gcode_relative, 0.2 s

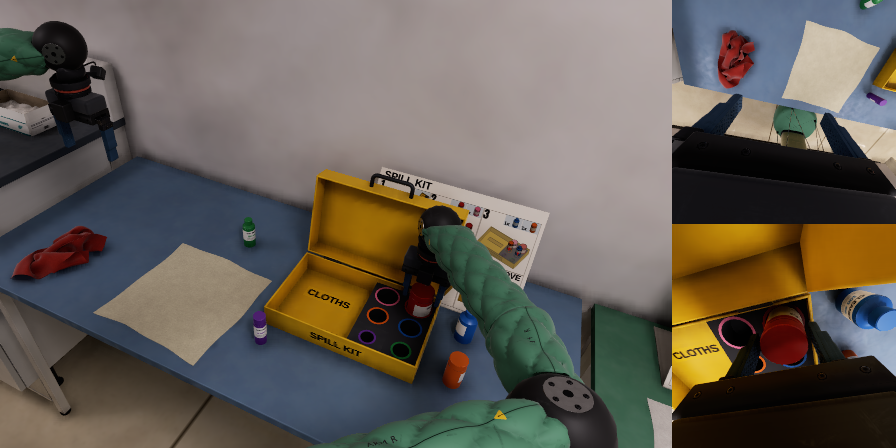R 877 -430 849, 0 0 -100, -1 -100 0, 66. L 679 295 1136, 0 0 -100, 0 -100 0, 110. Base. Camera 84 -507 1634, 74 29 -61, 40 -91 6

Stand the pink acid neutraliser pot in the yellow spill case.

T1 G91 G1 X-3.3 Y-5.2 Z37.9 A-0.4 B-0.1 C0.0 S71.9
T2 G91 G1 X0.4 Y-0.2 Z-0.2
